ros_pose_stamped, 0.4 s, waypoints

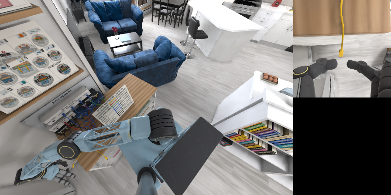R 413 727 826, -13 -30 -95, -98 -11 16, 22, tips 0 -24 158, 30 119 162, 0 22 160, -30 122 159. Base. Camera -7 159 1899, 41 -35 -84, -65 -76 0
pose: {position: {x: 0.4134, y: 0.7272, z: 0.8256}, orientation: {x: 0.743, y: -0.649, z: 0.053, w: 0.157}}
gripper: {position: 0.0223}
thumb: {thumb_x: 0.0000, thumb_y: -0.0238, thumb_z: 0.1577}
index: {index_x: 0.0303, index_y: 0.1188, index_z: 0.1621}
middle: {middle_x: 0.0000, middle_y: 0.0218, middle_z: 0.1599}
ring: {ring_x: -0.0303, ring_y: 0.1225, ring_z: 0.1590}
base: {forward: 0.0000, left: 0.0000, turn_left: 0.000}

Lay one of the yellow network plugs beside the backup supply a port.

pose: {position: {x: 0.4138, y: 0.7275, z: 0.8263}, orientation: {x: 0.743, y: -0.649, z: 0.053, w: 0.157}}
gripper: {position: 0.0222}
thumb: {thumb_x: 0.0000, thumb_y: -0.0237, thumb_z: 0.1578}
index: {index_x: 0.0303, index_y: 0.1245, index_z: 0.1564}
middle: {middle_x: 0.0000, middle_y: 0.0215, middle_z: 0.1599}
ring: {ring_x: -0.0303, ring_y: 0.1256, ring_z: 0.1563}
base: {forward: 0.0001, left: 0.0000, turn_left: 0.000}
